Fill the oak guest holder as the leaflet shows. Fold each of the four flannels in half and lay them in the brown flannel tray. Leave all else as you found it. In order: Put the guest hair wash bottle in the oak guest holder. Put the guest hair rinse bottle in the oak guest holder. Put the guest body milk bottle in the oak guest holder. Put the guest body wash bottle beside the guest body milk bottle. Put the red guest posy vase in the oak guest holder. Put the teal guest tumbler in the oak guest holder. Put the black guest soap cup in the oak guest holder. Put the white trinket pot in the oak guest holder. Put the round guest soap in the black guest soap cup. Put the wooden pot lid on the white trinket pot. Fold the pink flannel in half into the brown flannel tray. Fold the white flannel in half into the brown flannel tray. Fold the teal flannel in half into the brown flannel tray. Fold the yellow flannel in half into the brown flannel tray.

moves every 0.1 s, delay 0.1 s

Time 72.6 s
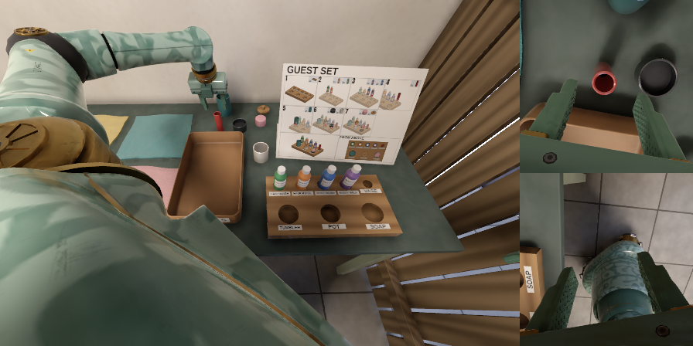C555 R612588257500600499535499406059e622528186 L458606395500598518600500501055e409538334 E542555

L500507501
L499514502
L499519503500499500497
L499522503
L499524503
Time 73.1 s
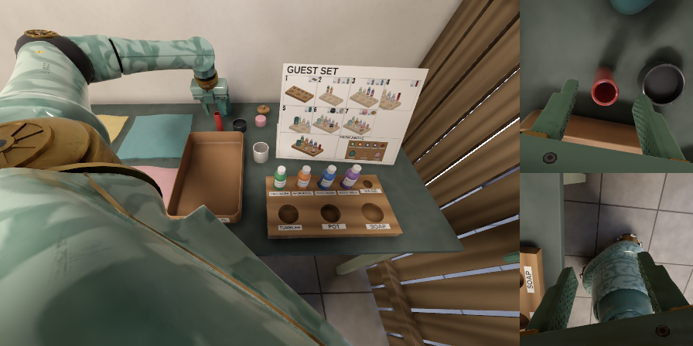C555 R611588257500600499535499406059e622528186 L458611396500598517600500501054e410539335 E542555

L499523503e508502505
L499521503
L500515503
L499511501
L500505500
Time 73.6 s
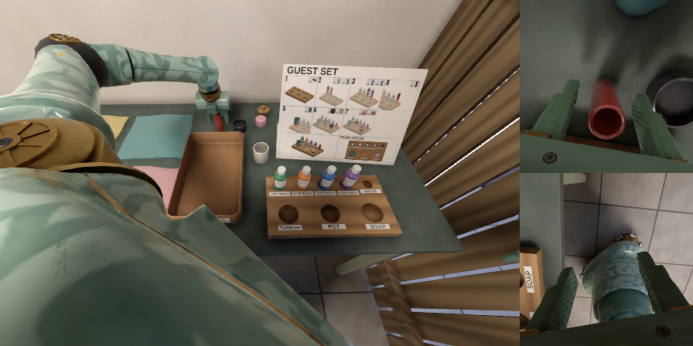C555 R612588258500600499535499406059e622528186 L458623397499598517600500502052e414541337 E542555

hold
hold
hold
L500499500500500500496
hold
hold
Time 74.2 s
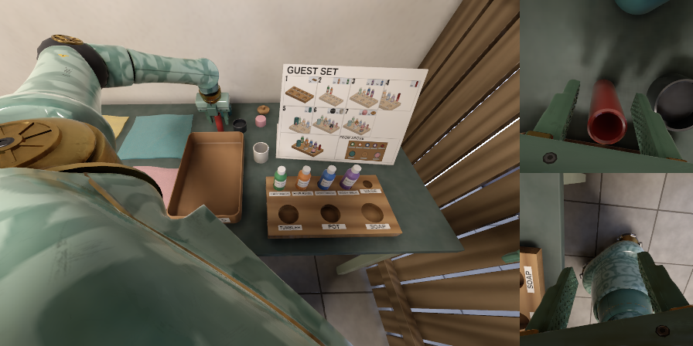C555 R612588258500600499535499406059e622528186 L458624397500598518600500502051e415542337 E542555

L500499500500500500496
hold
L499499500500500500496
hold
L500500499500500500496
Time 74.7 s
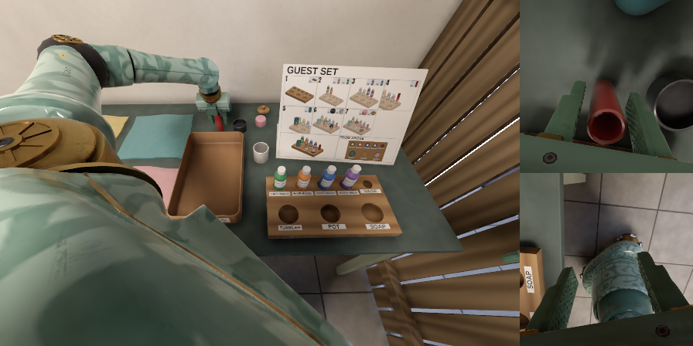C555 R612588258500600499535499406059e622528186 L458624398500598517600500502040e415542337 E542555

L500500499
L500500500500500500496
hold
L500499500500500500496
hold
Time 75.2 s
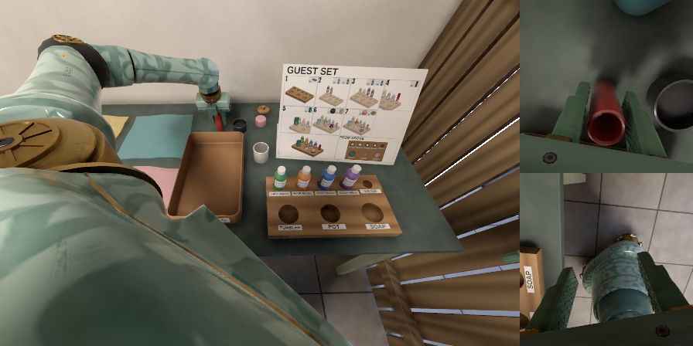C555 R612588258500600499535499406059e622528186 L458624398500598517600500502028e415542338 E542555

L500499499500500500496
hold
L499500500500500500496
hold
hold
hold
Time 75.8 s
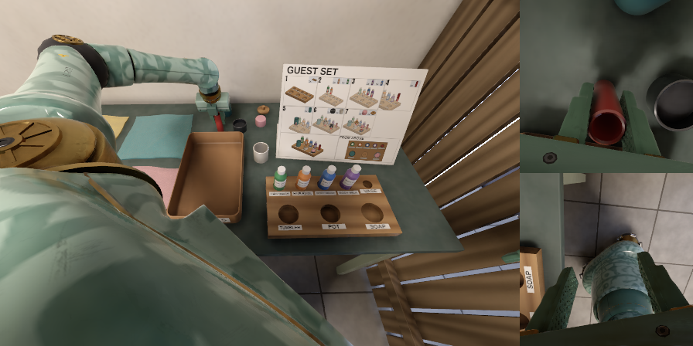C555 R612588258500600499535499406059e622528186 L458624398500599517600500502026e415542338 E542555

hold
L500490499
L500479498
L501466497
L502459496
L502460495
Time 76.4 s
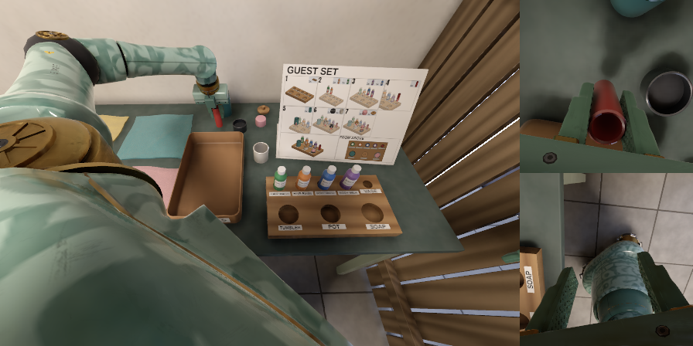C555 R612588257500600499535499406059e622528186 L458616397500598517600500502026e412540336 E542555

L503466493
L506473486
L510478478500501500500
L514481468
L519481461500502500500
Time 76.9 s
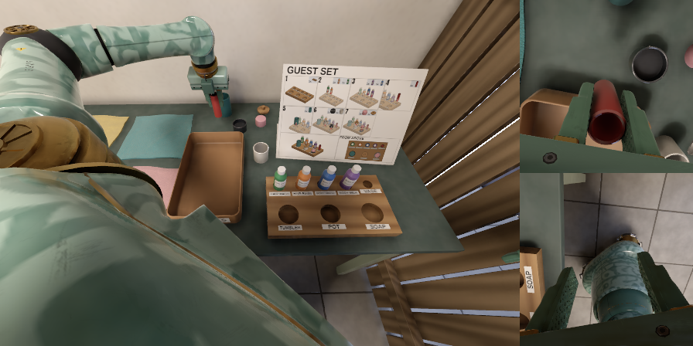C555 R612588258500600499535499406059e622528186 L462599389500598518600500501026e408537333 E542555

L522483456
L525485454499501500500
L527487453499501500500
L528489453499502500500
L530491456499502499500
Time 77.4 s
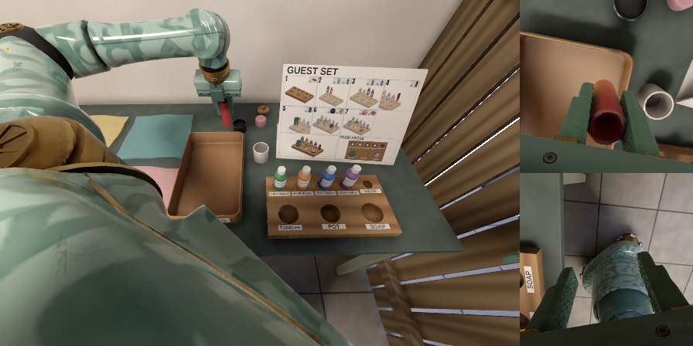C555 R612588258500600499535499406059e622528186 L474591366500598518600500498026e406536332 E542555

L531493459e519493514
L532496465499501500500e524491516
L533497471499502500500e529490517
L536498473
L538498474
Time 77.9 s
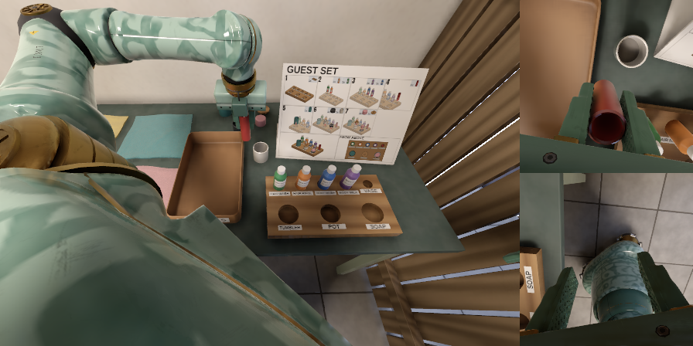C555 R611588257500600499535499406059e622528186 L491587348501598517600500496026e416532338 E542555

L541499475500501500500
L542498476
L544498477500501499500
L545498479500501499500
L547499482
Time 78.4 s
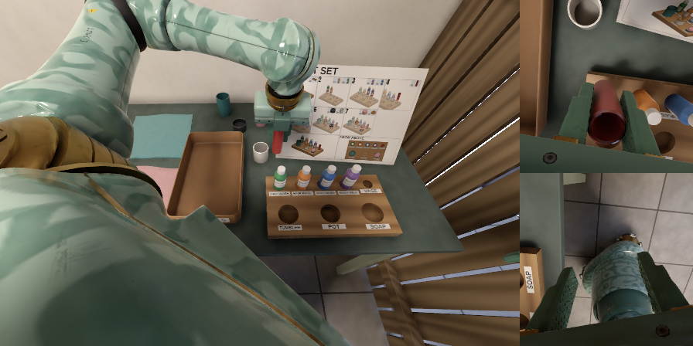C555 R611588257500600499535499406059e622528186 L511587337501598518600500494026e441527346 E542555

L547499485500501499500
L547499488
L546499491
L548499494
L550500496500501499500
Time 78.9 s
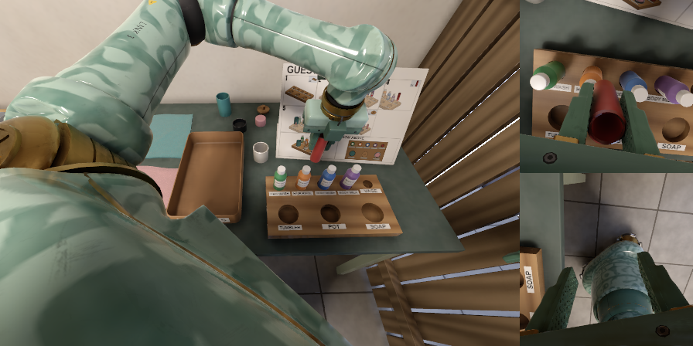C555 R611588257500600499535499406059e622528186 L538587329501598517600500494026e468524346 E542555

L553501498
L554502499
L554502499
L553503499
L547504499
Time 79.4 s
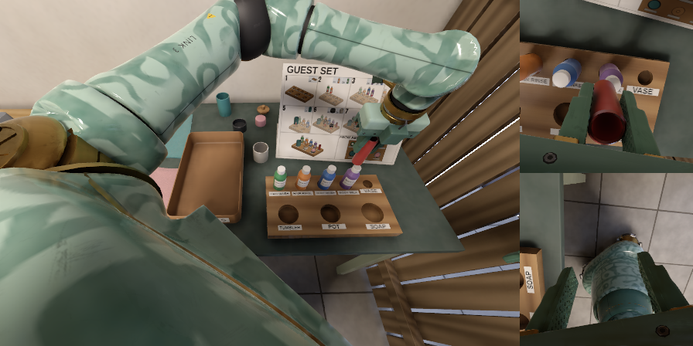C555 R611588257500600499535499406059e622528186 L566588328501599517600500493026e493526337 E542555

L539505500
L526506501
L515509501
L507516502
L505522502500500500500
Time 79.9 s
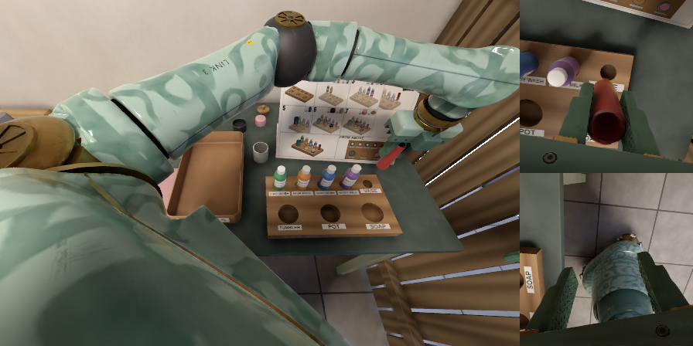C555 R611588257500600499535499406059e622528186 L582592327501598517600500493026e509531326 E542555

L504528501
L503531500
L502532500
L501529500
L501522499
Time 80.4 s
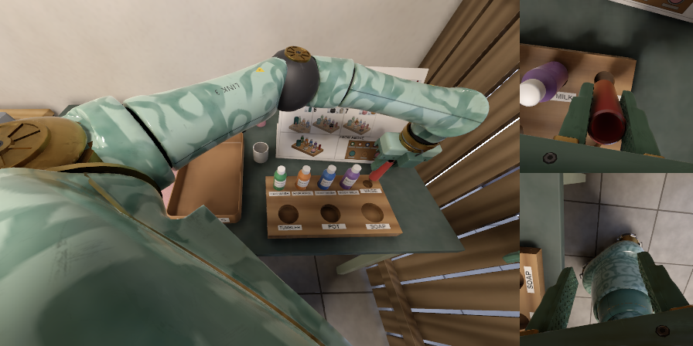C555 R611588257500600499535499406059e622528186 L583608328501599517600500493026e511541323 E542555

L500514500
L500507500
hold
hold
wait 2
L500501501
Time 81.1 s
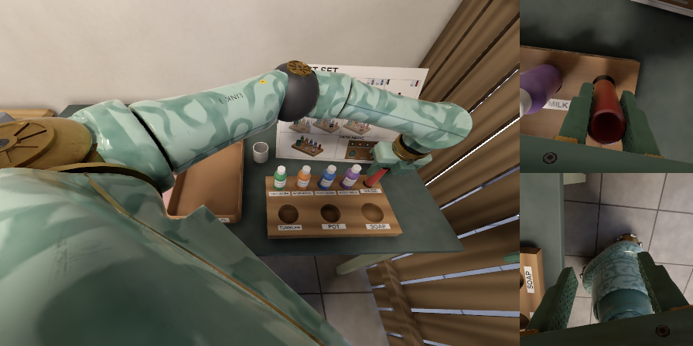C555 R611588257500600499535499406059e622528186 L584613328501598517600500493026e512545322 E542555

L500503501
L500505500
L499505499
L499505499
L500504500
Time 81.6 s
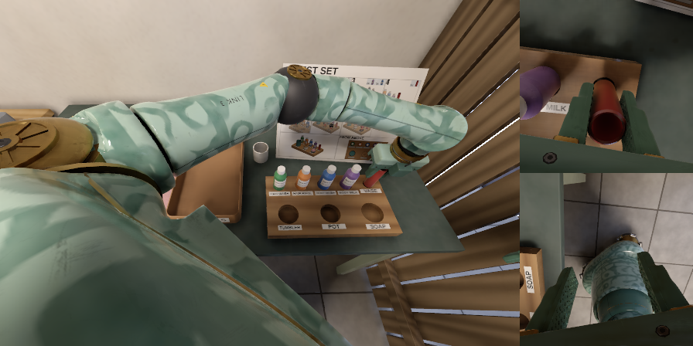C555 R611588257500600499535499406059e622528186 L584616328501598517600500493026e512546321 E542555

L500504500
L500505499
L499505500
L499505500
L499505500
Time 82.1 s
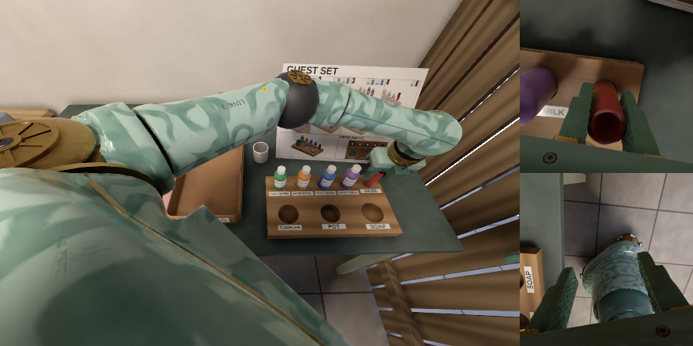C555 R611588257500600499535499406059e622528186 L584619328501598517600500493026e513548320 E542555

hold
hold
hold
L500499500500500500520
hold
hold
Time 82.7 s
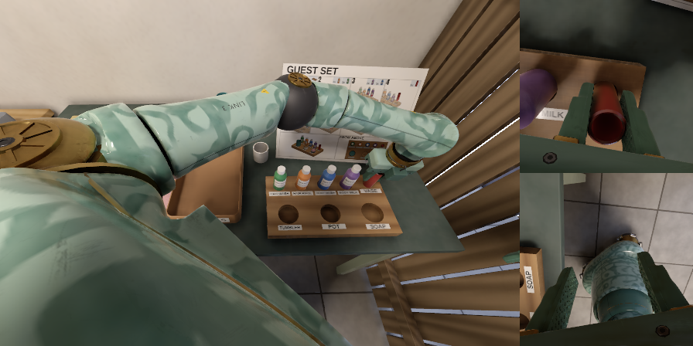C555 R611588257500600499535499406059e622528186 L584620328501598517600500493027e513549320 E542555

hold
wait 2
L499489498
L499477496
L499464495
L498459493
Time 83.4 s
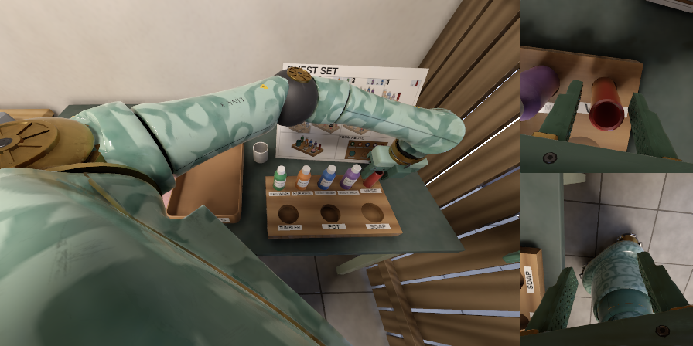C555 R611588257500600499535499406059e622528186 L584615327501598517600500493046e512546321 E542555

L498461494
L496469496
L489477498500500500500
L479484500500500500504
L467487501500499500500
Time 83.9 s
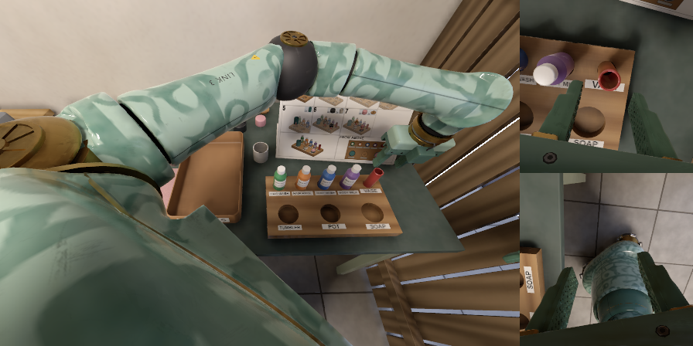C555 R611588257500600499535499406059e622528186 L582598325502598518600500493046e509536325 E542555

L458489502501499500504
L450490502501499500500
L446492501501499501503
L444494502500498501500
L445495502500498501503
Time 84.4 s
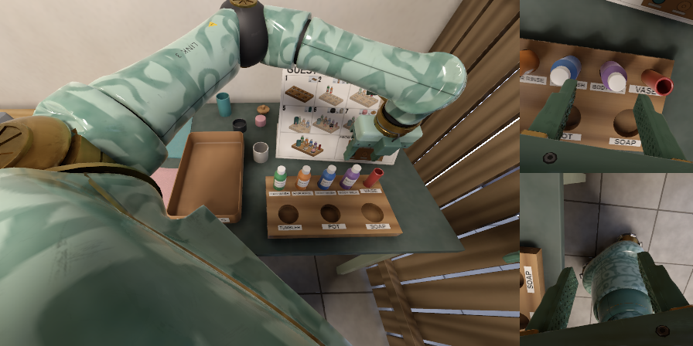C555 R611588257500600499535499406059e622528186 L559592326502598520600499494056e491528339 E542555

L445496503501499501500
L446498503501499501503
L450499505
L453500507501498501504
L453500511
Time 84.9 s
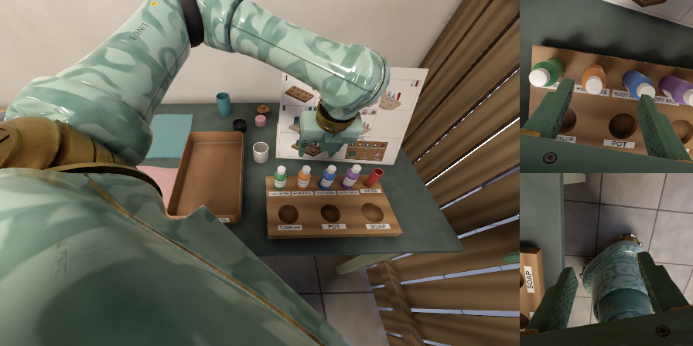C555 R611588257500600499535499406059e622528186 L534590327502598521600499496062e466524346 E542555

L452501515501499501503
L451501519501499501500
L452500522501498501504
L453500525501498501500
L454500528501498501503
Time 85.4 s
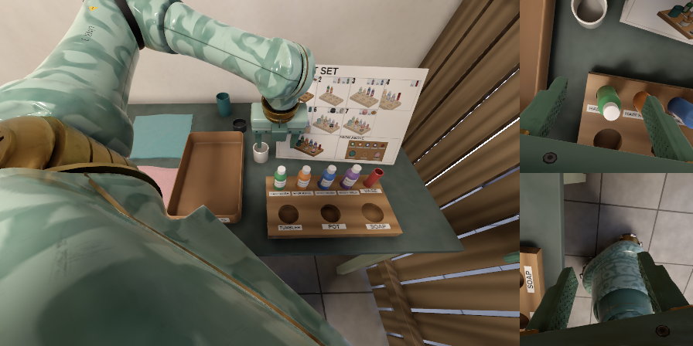C555 R611588257500600499535499406059e622528186 L509590334502597523600499498073e438526346 E542555

L455500530
L458500532501499501500
L462500533502499501500
L466500533502499501504
L471500532
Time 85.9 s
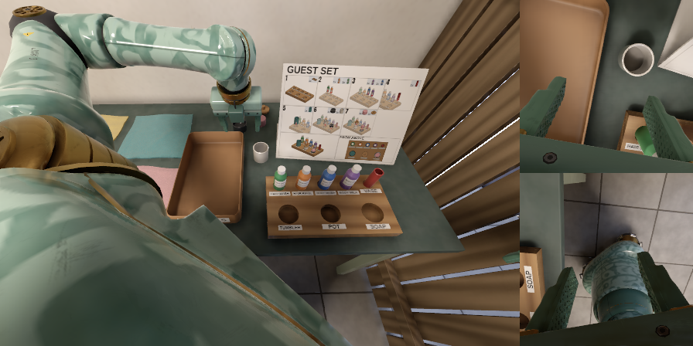C555 R611588257500600499535499406059e622528186 L484590351501597524600499500076e412533336 E542555

L476500532501499500500
L481501534
L483503538
L485507542502500500500
L486510546502500500503
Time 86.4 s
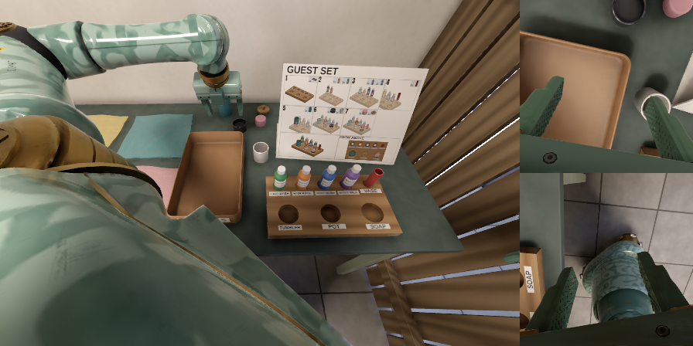C555 R611588257500600499535499406059e622528186 L472591369500597525600499501080e404536330 E542555

L487512549
L487513551502500500500
L489514551
L489515551
L491515548
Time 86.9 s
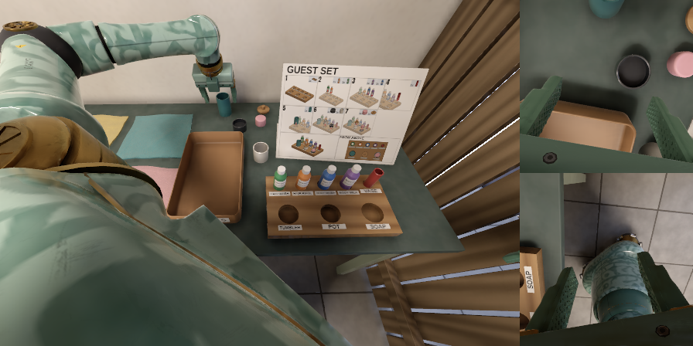C555 R611588257500600499535499406059e622528186 L465597395500596527600499501083e409536334 E542555

L492514544502500500500
L494512539e526502514
L495510532e525500512
L497507523e520501509
L499505515e513502504
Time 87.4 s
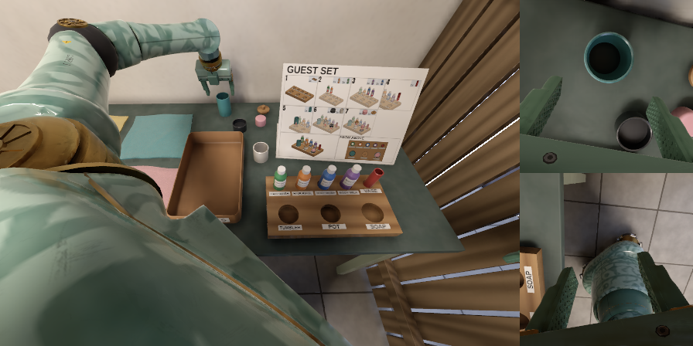C555 R611588257500600499535499406059e622528186 L460605417500596528600499501083e422537342 E542555

L500503507e506503502
hold
hold
hold
L500502501
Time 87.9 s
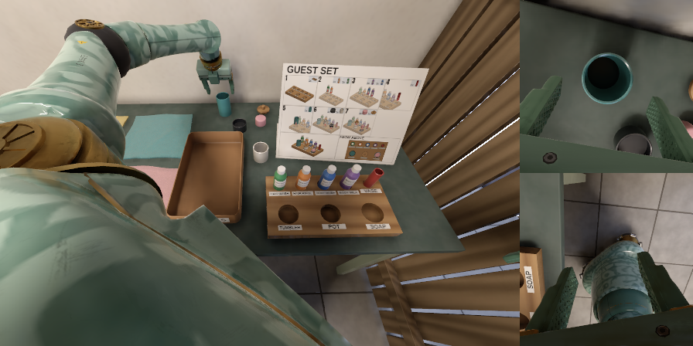C555 R611588257500600499535499406059e622528186 L460606421500596529600499501083e426538343 E542555

L500507502500500501500
L500513504
L500517506
L501519507
L501521507501500500497
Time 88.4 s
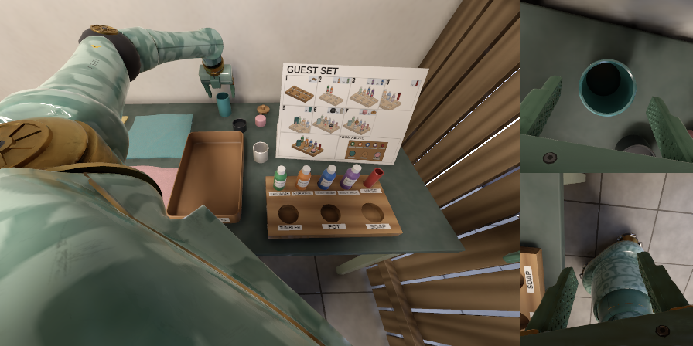C555 R611588257500600499535499406059e622528186 L460612423499596529600500501083e429540344 E542555

L500521507
L500518506
L500513505
L500509503
L500504501
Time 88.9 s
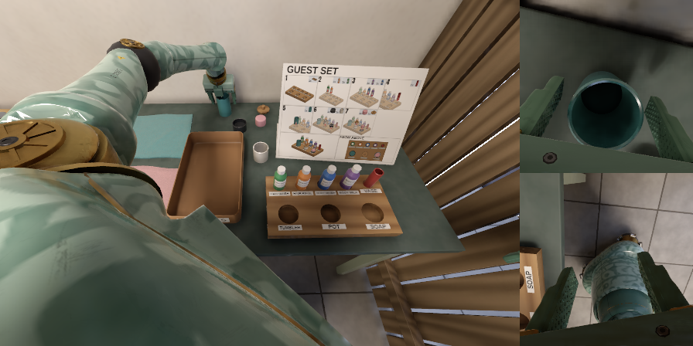C555 R611588257500600499535499406059e622528186 L460621427499596529600500501080e436546346 E542555

L499501500
hold
hold
L500499500500500500496
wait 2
L500500499500500500496
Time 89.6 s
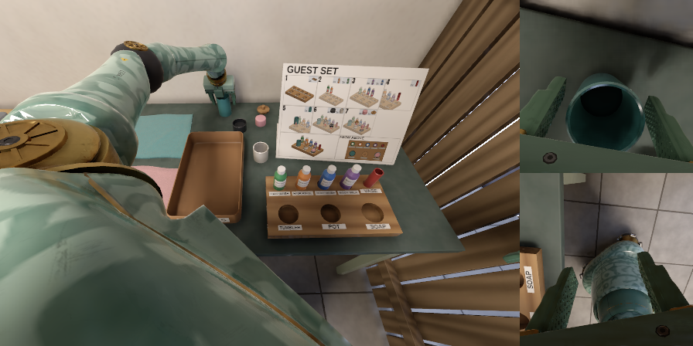C555 R611588257500600499535499406059e622528186 L460622427499596530600500501076e438547346 E542555

hold
L499500500500500500496
hold
L500499500500500500496
hold
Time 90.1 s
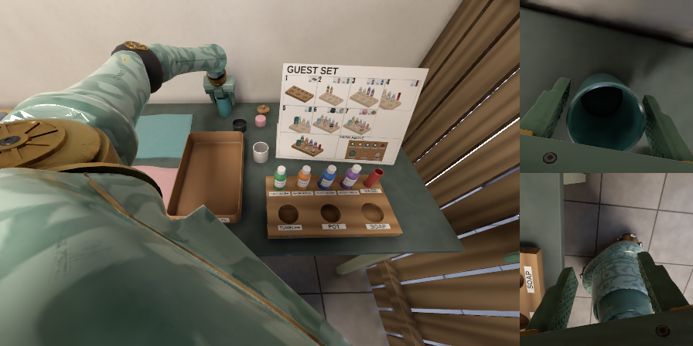C555 R611588257500600499535499406059e622528186 L460623427499596530600500501068e438547346 E542555

L500499499500500500496
hold
L500499500500500500496
L500499500
L500500500500500500496
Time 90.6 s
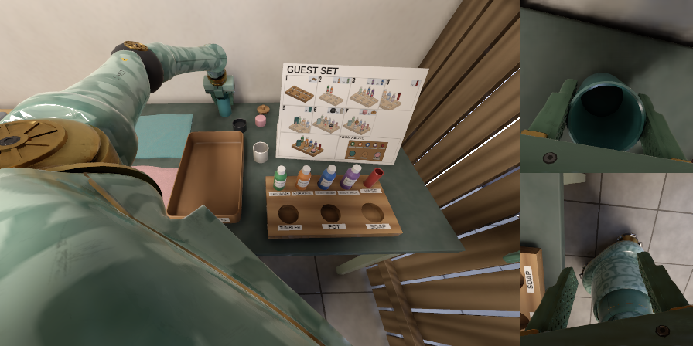C555 R611588257500600499535499406059e622528186 L460622427499596529600500501056e438547346 E542555

hold
L500500499500500500496
hold
hold
L500490498
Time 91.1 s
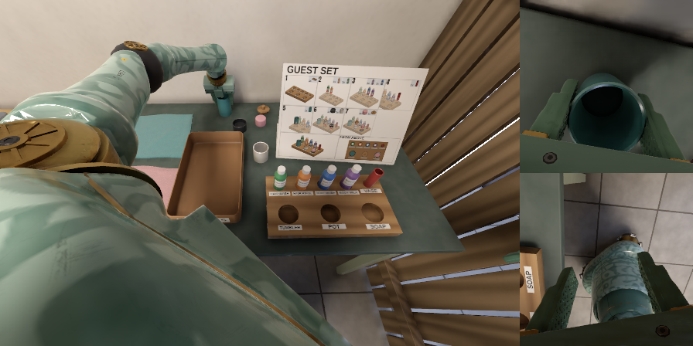C555 R611588257500600499535499406059e622528186 L460622427499596530600500501055e438547346 E542555

L500479497500500499500
L499465494
L499458491
L499460490
L500467488
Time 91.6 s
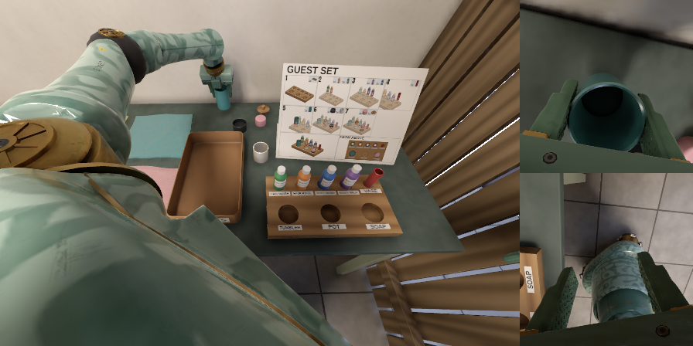C555 R611588257500600499535499406059e622528186 L460612425500595530600500501055e430541344 E542555

L502474483500501500500e481485493
L505479477500503500500e479489491
L509481468499505500500
L512483462499507500500
L515484457500508500500
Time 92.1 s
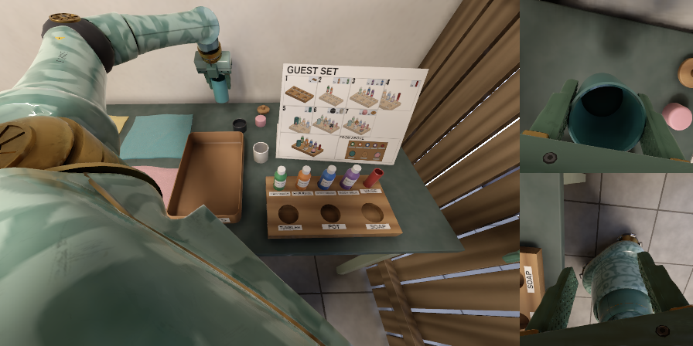C555 R612588257500600499535499406059e622528186 L461598416501595530600500498055e419535340 E542555

L517485453500509500500
L518487450499511500500
L520488449499511500500
L522490449499511500500
L523491449499512500500
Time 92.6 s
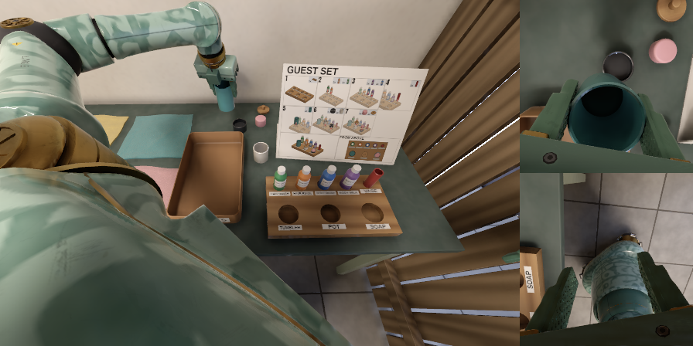C555 R612588257500600499535499406059e622528186 L471590390506595530598500480055e408535333 E542555

L524493450499512500500
L524495452499511500500
L525497455499511500500
L526498459499510500500
L529499462499510500500e516494512
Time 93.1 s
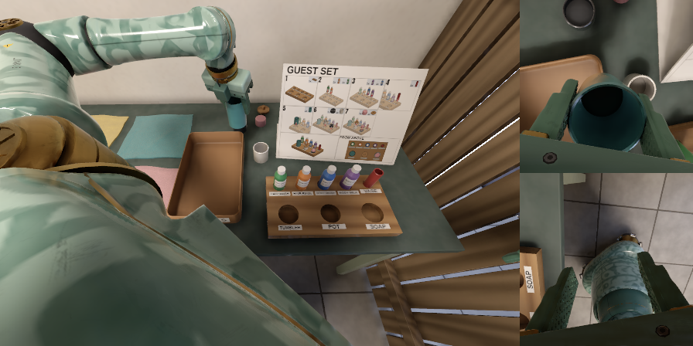C555 R612588257500600499535499406059e622528186 L484587365512595527592500461055e407535333 E542555

L533500464500510500500e522491515
L536499466500511500500e529490517
L538500467499511500500e535490518
L538499467499510500500
L537499467500510499500
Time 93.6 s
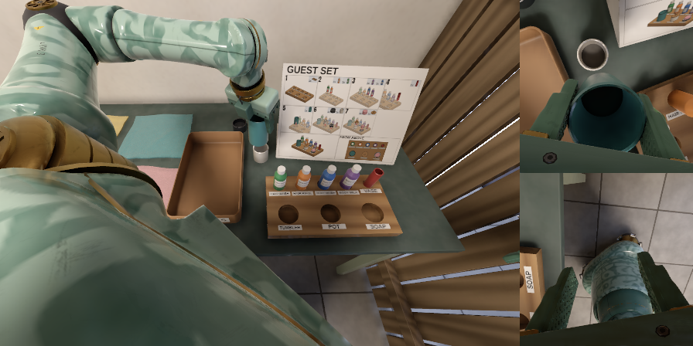C555 R611587257500600499535499406059e622528186 L501586346516596524583500444055e421530341 E542555

L534499465500511499500
L530500463500511499500
L526500460500511500500
L522502456499511500500
L520506452499511500500
